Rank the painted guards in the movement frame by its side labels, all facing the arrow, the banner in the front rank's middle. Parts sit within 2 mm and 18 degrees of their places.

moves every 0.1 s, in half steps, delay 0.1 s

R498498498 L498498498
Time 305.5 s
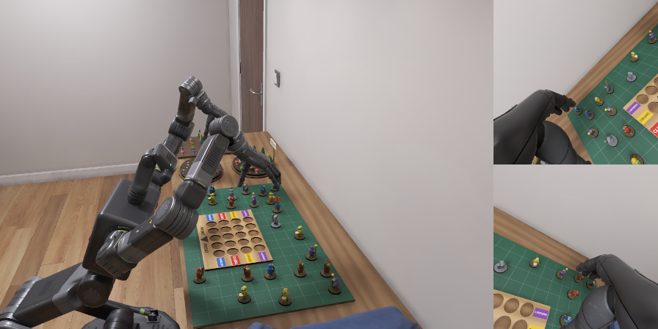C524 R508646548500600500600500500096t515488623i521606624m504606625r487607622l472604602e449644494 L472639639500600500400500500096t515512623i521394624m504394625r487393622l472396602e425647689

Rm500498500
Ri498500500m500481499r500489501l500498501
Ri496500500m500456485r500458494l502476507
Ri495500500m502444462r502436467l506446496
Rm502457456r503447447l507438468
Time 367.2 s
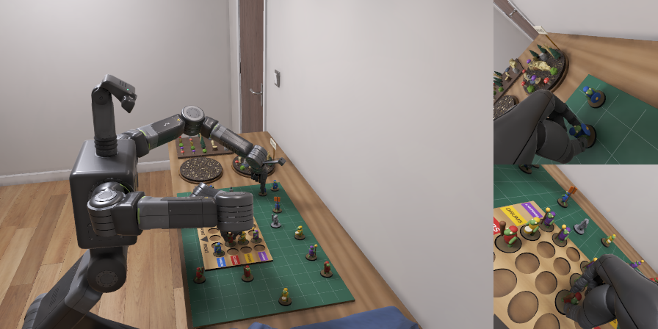C524 R484705559498600499591502542007t515530625i516559627m507544570r490541561l479540555e490631478 L516706654500600500487500401005t515468625i516439625m506456570r490460563l479461557e443626651

Rt500498500i500502499 Lm500500499r500499499l500499499
Rt500497500i499503500
Rt500493500i499510500m500500502r500500502l500500501
R498498500t500490500i499513500l500500502
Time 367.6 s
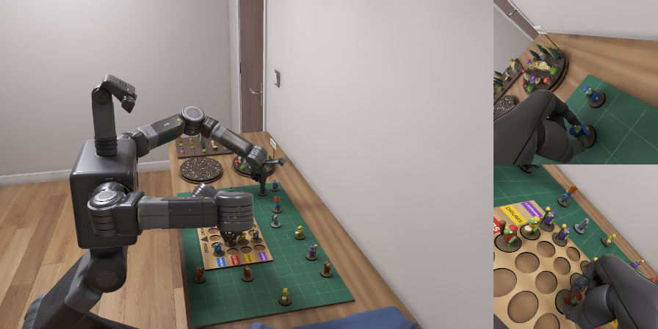C524 R484705559498600499591502542012t515526625i515563626m507544570r490541562l479540556e490631479 L516706654500600500487500401005t515468625i516439625m506456570r490459562l479460556e443626651

Rt500493500
Rt500497500m499500502r500500502l500500502
hold
Rr500500502
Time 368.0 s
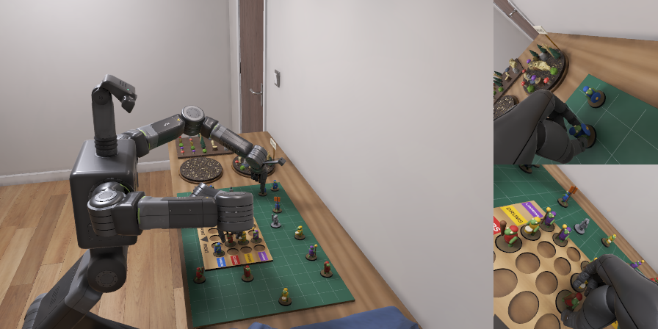C524 R484705559498600499591502542024t515520625i515573626m506544573r490541564l478540558e490631479 L516706654500600500487500401005t515468625i516439625m506456570r490459562l479460556e443626651

Rm500500501r500499501l500499501
Rr500499501
hold
Rm500500501l501500501
R498492498
R498482498
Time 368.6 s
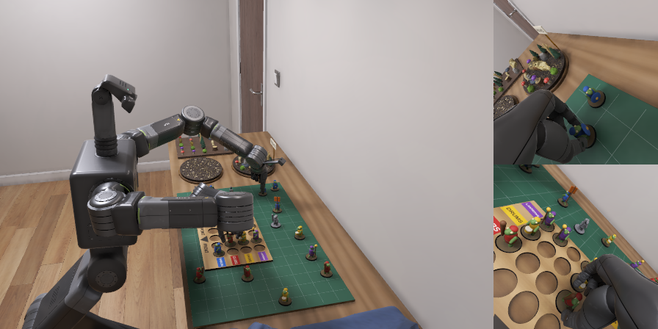C524 R484705559498600499591502542024t515520625i515573626m506544574r490540566l478539559e490631479 L516706654500600500487500401005t515468625i516439625m506456570r490459562l479460556e443626651

R498462498
R498442498e497458492
R506436499500504500500e494454495
R520450502500510500500e496466498
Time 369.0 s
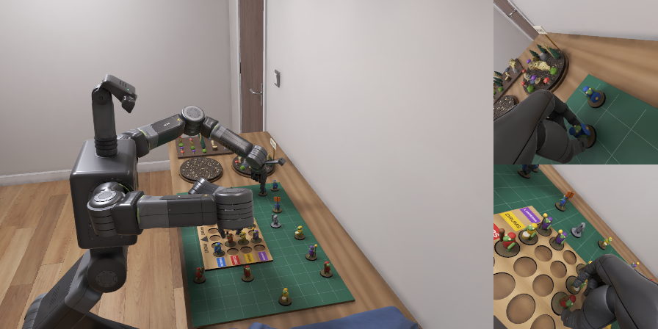C524 R484699559498600499591502542024t515520625i515574626m506544574r490540566l479539560e490627478 L516706654500600500487500401005t515468625i516439625m506456570r490459562l479460556e443626651

R546470505500522500500e497484510
R571488509500534500500e500496520
R595494514500546498500 L500490498
R611498517500554498500 L498480498
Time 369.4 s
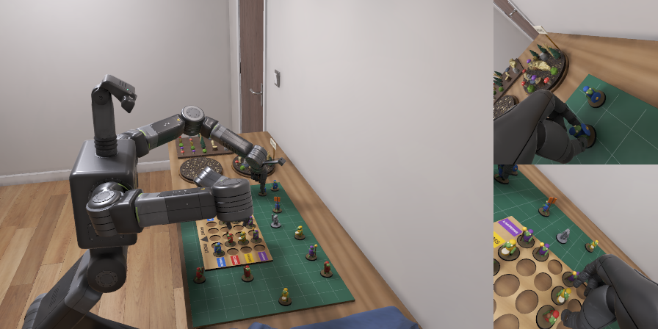C524 R492692560498600499595502530024t515520625i515574626m506544574r490540566l479539560e489622479 L516706654500600500487500401005t515468625i516439625m506456570r490459562l479460556e443626651

R619498518500558498500 L495460493502508500500
R623498518500560498500e500512562 L488440483502520502500
R623496518500560496500 L475418467502538502500
R623496518500560496500 L461402452500556504500
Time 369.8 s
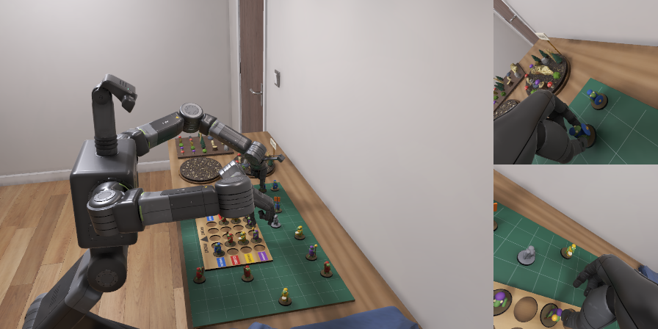C524 R518692565498600500599501487024t515520625i515574626m506544574r490540566l479539560e490626492 L515698652499600501478500402005t515468625i516439625m506456570r490459562l479460556e438620654

R613502517500556498500 L448412440501572506500e428448541
R603510516500550498500 L442444432503584506500e426466541
R587518513500542496500e477554594 L437474423505592507500e428486541
R565520509500532496500e474558580 L436490419506596505500e428502541
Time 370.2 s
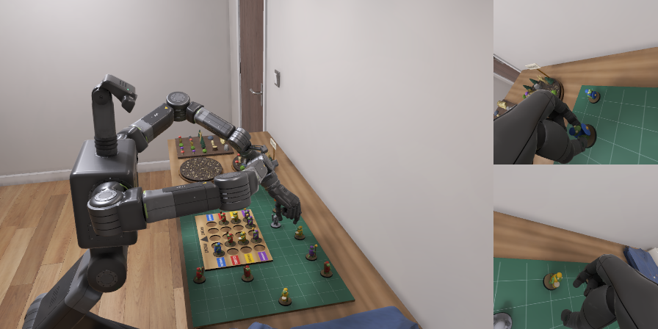C524 R537693568499600500590501456024t515520625i515574626m506544574r490540566l479539560e488630506 L506684643497600503440500420005t515468625i516439625m506456570r490459562l479460556e427613660

R540520504500520498500e476546560 L432496417506600505500e428524541
R518512500500510498500e484526535 L430500417506602505500e428534537
L430498419506602503500e435528530
L430498419506600501500
